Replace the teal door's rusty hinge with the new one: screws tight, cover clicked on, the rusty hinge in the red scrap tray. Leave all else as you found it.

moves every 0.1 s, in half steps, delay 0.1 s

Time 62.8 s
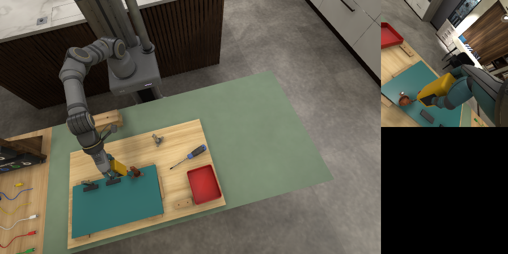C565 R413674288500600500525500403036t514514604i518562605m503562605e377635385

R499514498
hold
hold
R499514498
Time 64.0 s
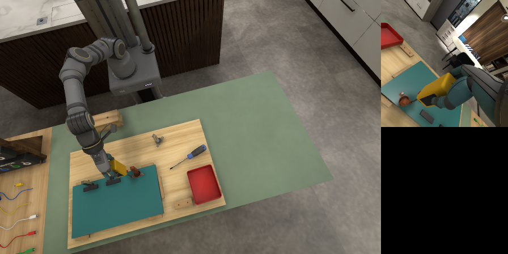C565 R413674288500600500525500403036t514514604i518562605m503562605e377635385

hold
hold
hold
hold
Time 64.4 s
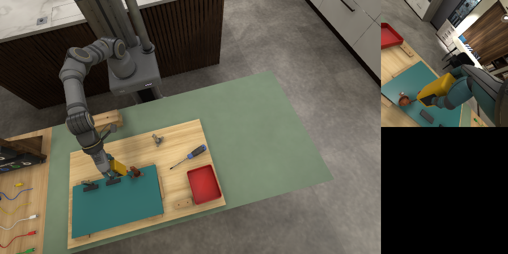C565 R413674288500600500525500403036t514514604i518562605m503562605e377635385

R499506498
R499500498
R499498498
R499496498
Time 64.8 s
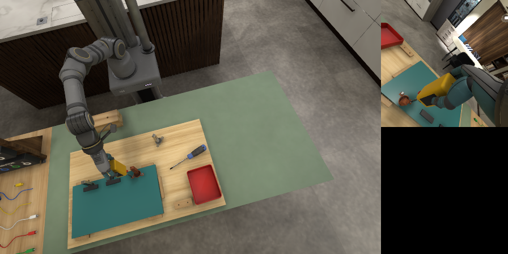C565 R413673287500600501525501403036t514514604i518562605m503562605e377635385

R499494498
R500492500
R500490500
R500486500
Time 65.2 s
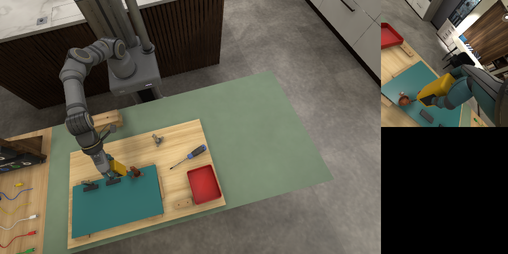C565 R413673287499600501525501403036t514514604i518562605m503562605e377635385

R498484501
R498482501
R498484501
R498484501
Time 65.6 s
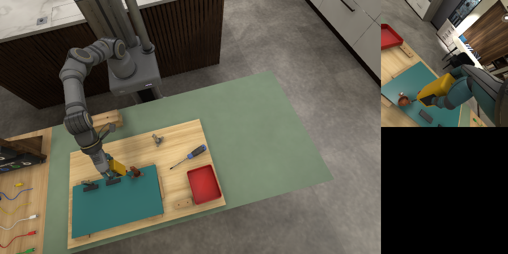C565 R413671287499600501525501403036t514514604i518562605m503562605e378635385

hold
hold
hold
R501496502
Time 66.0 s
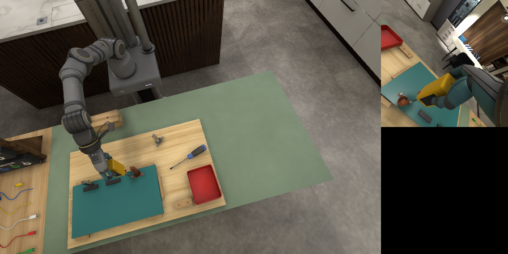C565 R413670287500600501525501403036t514514604i518562605m503562605e378635385

hold
hold
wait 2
R498474505
R495452512
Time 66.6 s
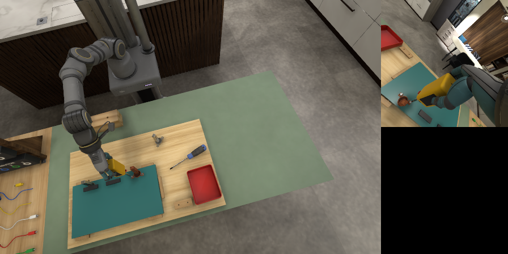C565 R413670287499600501525501403036t514514604i518562605m503562605e379635385

R487426532500508500500e491470523
R478416552500520500500t503533490m500487496e476444544
R460430584500540500500e458412583
R443454611500560500500e458390619
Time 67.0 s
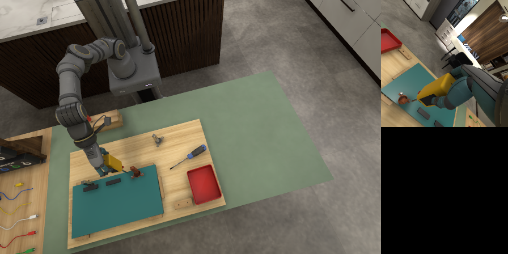C565 R411660292500600501520501402036t514513604i518562605m503562605e376628390

R431478631500574500500
R425494641500582500500
R421500643503586501500
R421500643503586501500
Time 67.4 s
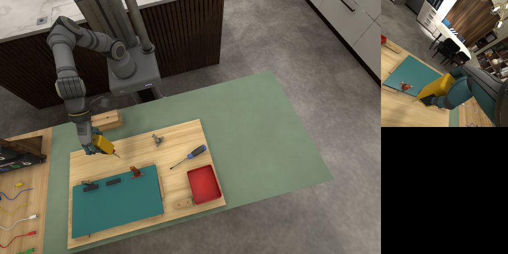C565 R400655314500600500477500403036t514513604i518562605m503562605e374610413

R420500641503586501500
R420498641501586502500
R423498642500586500500
R423496642500586500500e622508608
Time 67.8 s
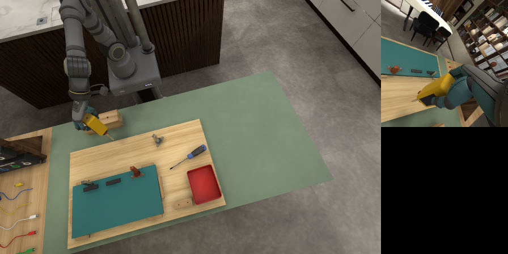C565 R389656333500600500441500419036t514513604i518562605m503562605e390604435

R423494642500586500500e609520592
R425494637502584499500e594526575
R435500618502572499500
R448510595502558499500
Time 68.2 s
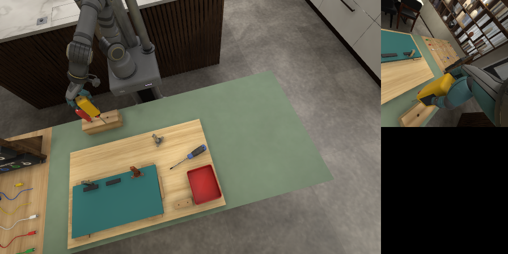C565 R377656354500600500412500453036t514513604i518562605m503562605e406607448

R467526562502538499500
R481540533
R493540513
R498532501
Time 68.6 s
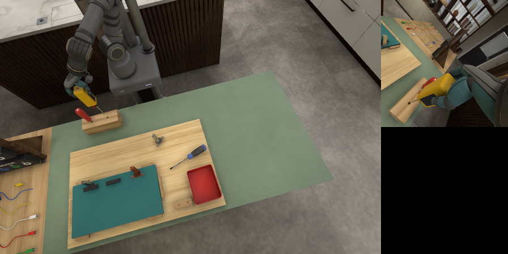C565 R372660364501600500404501472036t514513604i518562605m503562605e410609451

R500518500
R499508498501500502500
R499502498
hold
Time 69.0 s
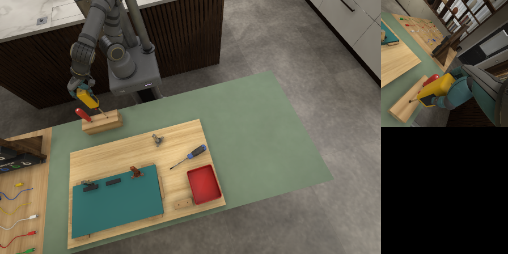C565 R372663365500600501404501473036t514513604i518562605m503562605e410609451

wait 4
R498498496
hold
hold
hold
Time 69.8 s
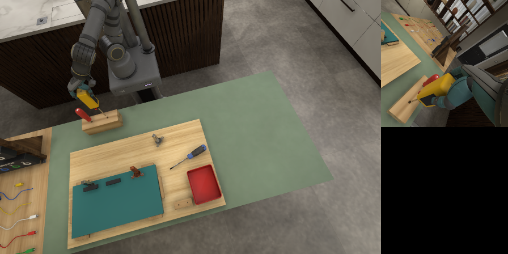C565 R372663364500600501404500473036t514513604i518562605m503562605e410609451

R499498498
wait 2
R499506498499498498500
R499512498
R499518498
R499520498t501533489m501487495
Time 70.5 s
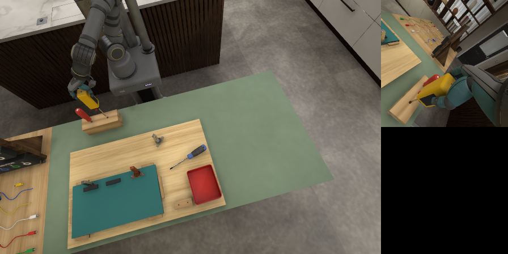C565 R372665364500600501404501472036t514513604i518562605m503562605e409609451

R499522498
R500522500
hold
hold
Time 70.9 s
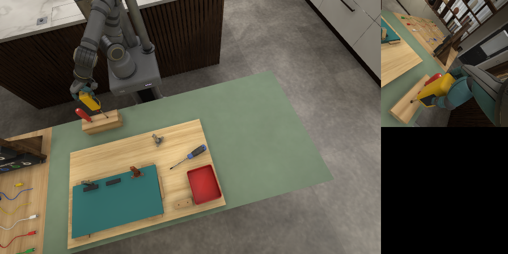C565 R372668364501600500404501472036t513513604i518562605m503562605e409609450

R499502498
hold
hold
hold
R499518498
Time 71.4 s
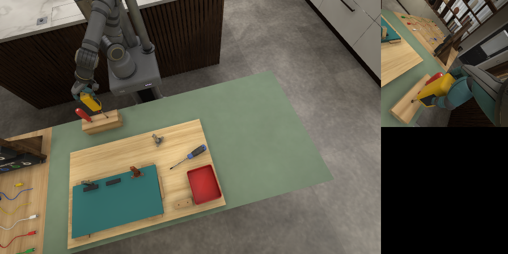C565 R372669364501600501404501472036t513513604i518562605m503562605e409609450

R499538498
R499560498
R500568500
R500560500
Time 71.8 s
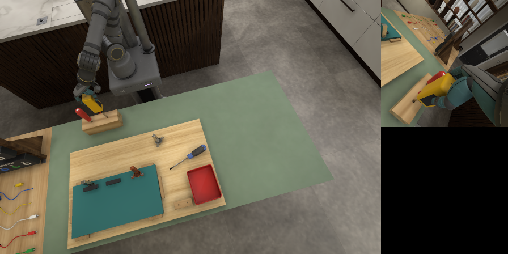C565 R372677364500600501404501472036t513513604i518562605m503562605e409608448

R500548500t502526494i499484496m500490497
R499530498t501509499i500495499m500496499
Rt500499500i500501500m500501500
Rt500499500
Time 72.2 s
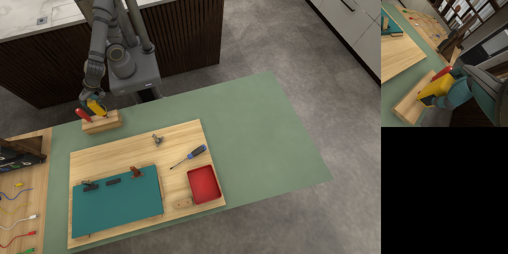C565 R372683364500600501404501472037t514512605i518562605m503562605e408608446

Rt500499500i500502500m500502500
Rt500499500i500502500m500503500
Rt500496499i500506500m500506500
Rt499492499i500510500m500510500
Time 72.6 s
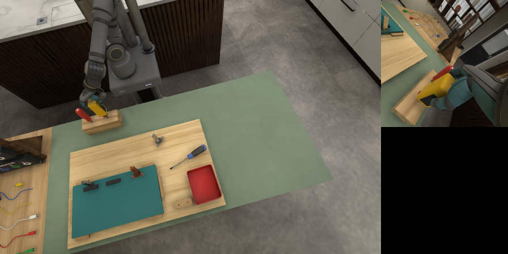C565 R372683364501600500404501472044t514509604i518566605m503566605e408608446

Rt499494500i500508500m500507500
Rt499497500
hold
Rt500501500m500501500
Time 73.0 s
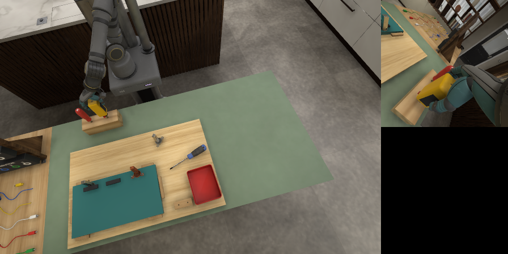C565 R372683364501600500404501472056t512504604i518573605m503573605e408608446

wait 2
R499482498t500496500i499505500m500505500
R499464498t500494500i499507500m500507500
R499442498
R499430498i500503500
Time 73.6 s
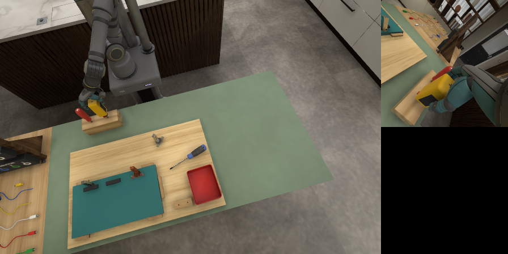C565 R372680364501600500404501472065t513500604i518579605m503579605e408608448

R497434499
R499446498
R498466501
hold
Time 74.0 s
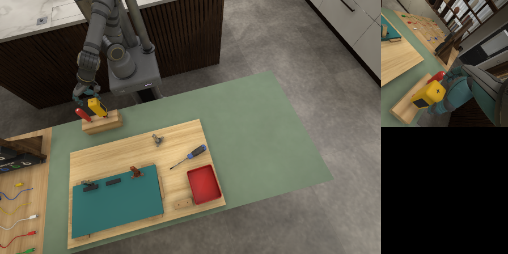C565 R372670364501600500404501472069t513499604i518580605m503580605e409609450

hold
R499498498
hold
hold
Rt500499500i500501500
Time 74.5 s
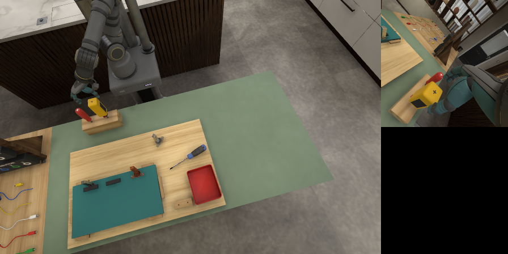C565 R372669364501600500404501472069t513499604i518581605m503580605e409609450

Rt500497500i499503500m500488498
Rt500495500i497505499m501467485
Rt500493500i496507499m501461469
Rt500494499m502471461
Ri498503499m501487472
